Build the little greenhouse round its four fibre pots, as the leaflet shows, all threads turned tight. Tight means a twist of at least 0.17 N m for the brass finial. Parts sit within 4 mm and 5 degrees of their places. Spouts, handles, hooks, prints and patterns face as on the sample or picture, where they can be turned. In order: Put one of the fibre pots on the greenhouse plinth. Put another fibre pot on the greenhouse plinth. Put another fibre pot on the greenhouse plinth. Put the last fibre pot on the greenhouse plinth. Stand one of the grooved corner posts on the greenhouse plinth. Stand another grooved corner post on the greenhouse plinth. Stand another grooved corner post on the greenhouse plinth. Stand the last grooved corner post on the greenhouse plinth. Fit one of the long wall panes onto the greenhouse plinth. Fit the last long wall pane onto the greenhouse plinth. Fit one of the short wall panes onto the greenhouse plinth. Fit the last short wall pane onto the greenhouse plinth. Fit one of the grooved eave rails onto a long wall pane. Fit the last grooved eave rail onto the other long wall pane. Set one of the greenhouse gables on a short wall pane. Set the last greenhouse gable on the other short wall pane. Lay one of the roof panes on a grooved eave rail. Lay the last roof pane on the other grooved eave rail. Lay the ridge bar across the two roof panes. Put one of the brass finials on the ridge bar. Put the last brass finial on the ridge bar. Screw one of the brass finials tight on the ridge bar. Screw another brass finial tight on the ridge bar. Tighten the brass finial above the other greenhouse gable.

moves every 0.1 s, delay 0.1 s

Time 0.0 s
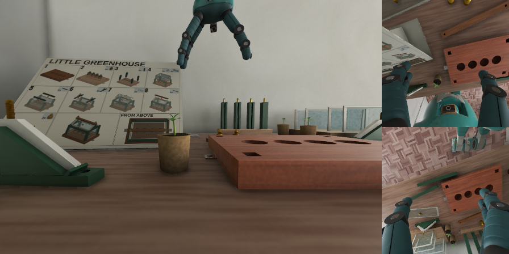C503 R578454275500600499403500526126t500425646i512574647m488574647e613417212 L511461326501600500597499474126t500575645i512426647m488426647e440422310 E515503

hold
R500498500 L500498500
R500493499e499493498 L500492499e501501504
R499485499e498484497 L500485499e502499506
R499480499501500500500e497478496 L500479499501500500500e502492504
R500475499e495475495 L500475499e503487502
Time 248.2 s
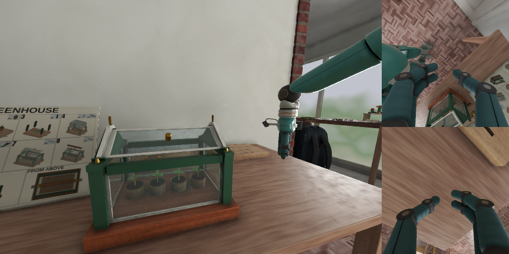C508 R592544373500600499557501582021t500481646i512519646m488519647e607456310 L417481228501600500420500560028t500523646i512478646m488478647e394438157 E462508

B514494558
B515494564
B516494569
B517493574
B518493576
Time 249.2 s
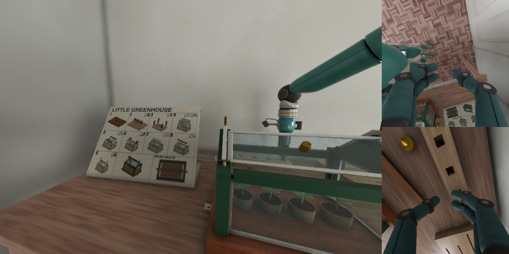C508 R592544373500600499557501582021t500481646i512519646m488519647e606456311 L417481228501600500420500560028t500523646i512478646m488478647e395438156 E462508

B518493573
R500500500 B516493570
B515494566
B514494560
B513495552
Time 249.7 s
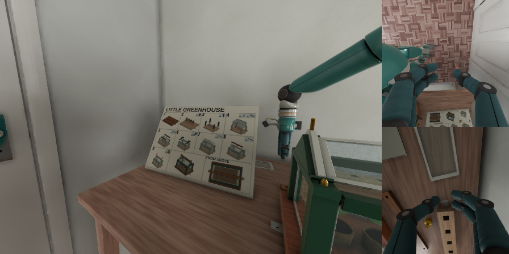C508 R592544373500600499557501582021t500481646i512519646m488519647e607456310 L417481228501600501420500560028t500523646i512478646m488478647e394438156 E462508

B511496544
B508496537
B506497528
B504498519
B502499510
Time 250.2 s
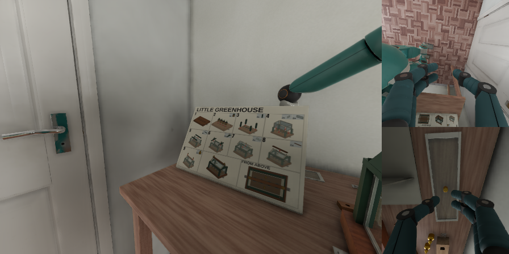C508 R592544373501600499557501582021t500481646i512519646m488519647e609456307 L417481228501600500420500560028t500523646i512478646m488478647e394438158 E462508

hold
hold
hold
hold
hold
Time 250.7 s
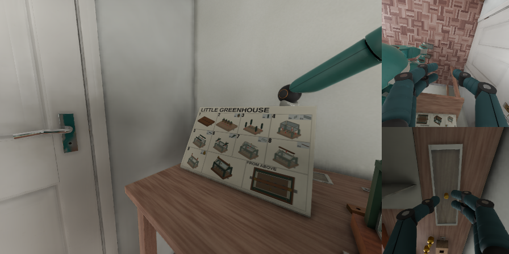C508 R592544373500600499557501582021t500481646i512519646m488519647e609456307 L417481228501600500420500560028t500523646i512478646m488478647e393438158 E462508

R506503495500502500500
R512505491500503500500
R509504494
R503501498
hold
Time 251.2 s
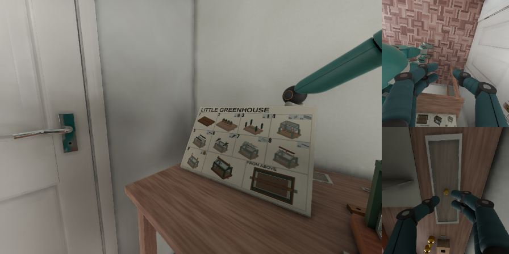C508 R595545371500600499559501581021t500481646i512519646m488519647e611456305 L417481228501600500420500560028t500523646i512478646m488478647e393438159 E462508

hold
R499505500
R500511500
R500517500500500501500
R500521500t500502500i500498500m500498500
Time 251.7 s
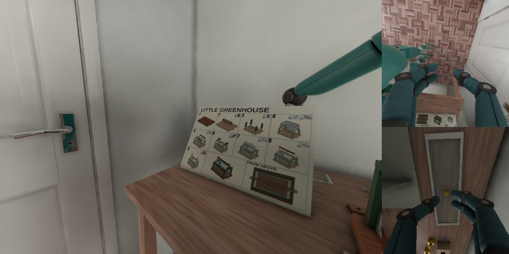C508 R595549371500600499559501581021t500481646i512519646m488519647e611457307 L417481228501600500420500560028t500523646i512478646m488478647e393438158 E462508

R500518501t500504499
R500512501t500501500i500498500
R500506500t500503499m500498499
Rt500499500m500499500
hold
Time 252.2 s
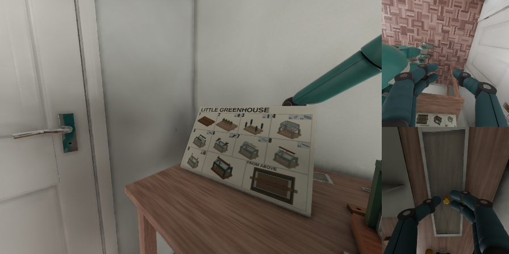C508 R595556371499600499559502581017t500483645i512517646m488517646e609459308 L417481228501600500420500560028t500523646i512478646m488478647e394438158 E462508

Rt500503500i500496500m500497500
Rm500496500
Rt500504500i500495500m500495500
Rt500504500i500495500m500496500
Rt500504500i500495500m500496500
Rt500504500i500495500m500495500
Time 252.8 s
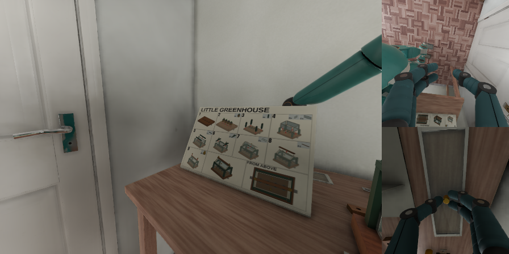C508 R595556371499600499559501581007t500487645i512511646m488512646e609459308 L417481228501600500420500560028t500523646i512478646m488478647e393438158 E462508

Rt500499500i500495500m500501500
Ri500495500m500501500
Rt500503499i500499499m500497499
Rt500506498i500498498m500495498
Rt500505499i500499499m500496499
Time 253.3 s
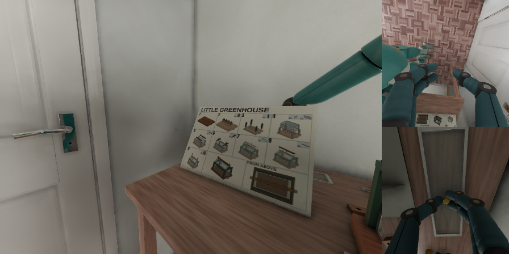C508 R595556371499600499559501581004t500487645i512507647m488511647e609459308 L417481228501600500420500560028t500523646i512478646m488478647e393438158 E462508

Rm500496499
Ri500498499
hold
hold
R500494500m500495498
R499485499t500504498
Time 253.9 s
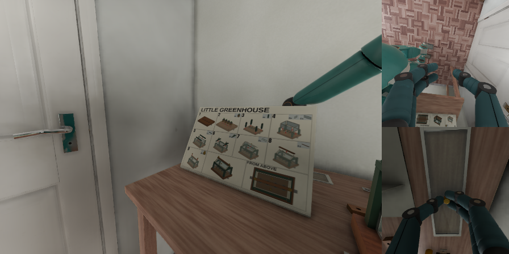C508 R595556371499600499559501581002t500489646i512507646m488510647e609459308 L417481228501600500420500560028t500523646i512478646m488478647e394438158 E462508

R498470498
R497455497
R494444496499499501500t500505498m500494498
R493438495498498502500
R492436495498498501500
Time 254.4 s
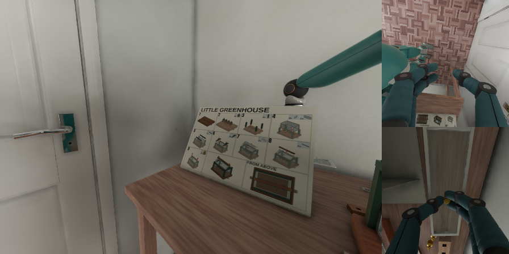C508 R593537370499600499558502581002t500489645i512507646m488510647e614454302 L417481228501600500420500560028t500523646i512478646m488478647e393438158 E462508

R492436495498498501500
R492437495497498501500
R492436494497498501500
R491436494498498501500
R490439494498498502500
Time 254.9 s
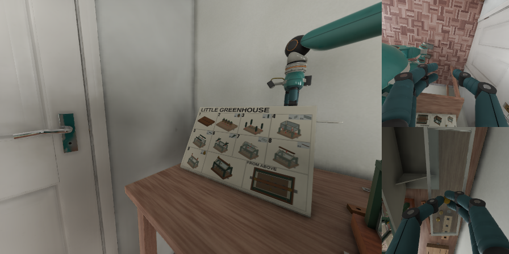C508 R589501367497600495555506583002t500489645i512507646m488510647e615450299 L417481228501600500420500560028t500523646i512478646m488478647e393438158 E462508

R484449490496497502500
R476462485494495503500
R464481479492492504500e489494507
R455496474491489505500e492493504
R453505472490489505500
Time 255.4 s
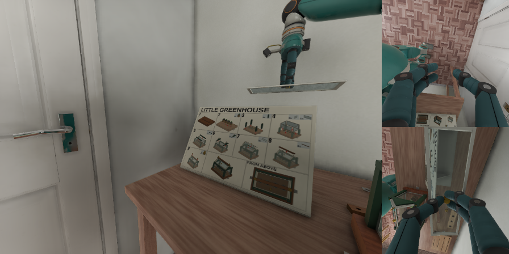C508 R577477360493599487547515587002t500489645i512507646m488510647e609447304 L417481228501600500420500560028t500523646i512478646m488478647e394438158 E462508

R456509474490490504500
R466508481492492503500
R478505488495495502500
R490502494497498502500
hold
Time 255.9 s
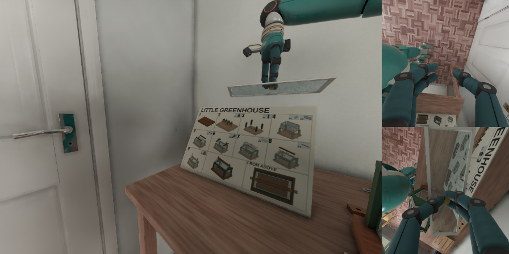C508 R557480347490595470531531590002t500489645i512507646m488510647e605446307 L417481228501600500420500560028t500523646i512478646m488478647e394438158 E462508

R500500500
hold
Ri500499500m500493497 B500500499
B499500494
B497500483
